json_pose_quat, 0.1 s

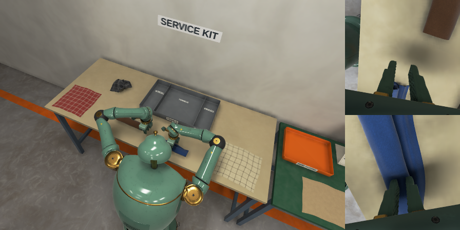R 454 1 29, -1 -1 -100, 100 -3 0, 13. L 455 207 89, 1 1 -100, 100 -4 1, 22. Base. Camera -241 -193 1287, 59 18 -78, 37 -93 7
{"right": {"position": [0.454, 0.001, 0.029], "rotation": [0.000, 0.717, 0.697, -0.004], "gripper": 0.013}, "left": {"position": [0.455, 0.207, 0.089], "rotation": [0.000, 0.720, 0.694, 0.006], "gripper": 0.022}, "base": [0.000, 0.000, 0.000]}

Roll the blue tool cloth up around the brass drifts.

{"right": {"position": [0.462, 0.002, 0.027], "rotation": [0.001, 0.717, 0.697, -0.003]}}
